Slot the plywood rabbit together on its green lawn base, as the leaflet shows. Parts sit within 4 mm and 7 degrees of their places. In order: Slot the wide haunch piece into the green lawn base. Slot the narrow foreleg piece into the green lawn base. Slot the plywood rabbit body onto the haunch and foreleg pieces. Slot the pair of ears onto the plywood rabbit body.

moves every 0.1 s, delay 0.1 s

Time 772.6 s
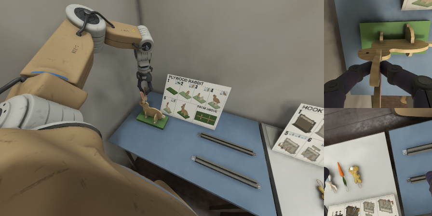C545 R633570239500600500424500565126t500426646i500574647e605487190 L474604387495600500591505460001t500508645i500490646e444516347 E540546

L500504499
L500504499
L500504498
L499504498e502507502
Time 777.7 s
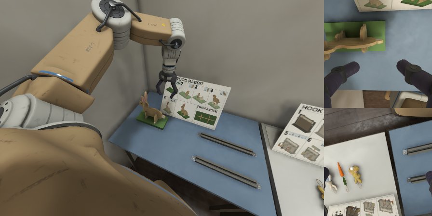C545 R633570239500600500424500565126t500426646i500574647e605487190 L505596373494600500591505460050t500533646i500467647e465512343 E540546

hold
hold
hold
hold
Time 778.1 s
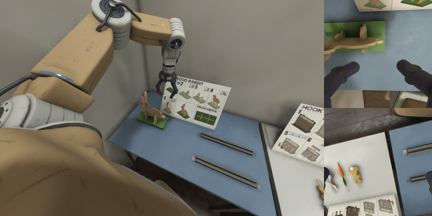C545 R633570239500600500424500565126t500426646i500574647e605487190 L505596373494600500591505460050t500533646i500467647e465512343 E540546

hold
hold
hold
hold
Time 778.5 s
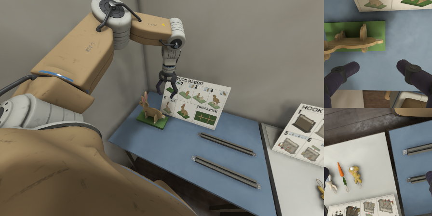C545 R633570239500600500424500565126t500426646i500574647e605487190 L505596373494600500591505460050t500533646i500467647e465512343 E540546

done
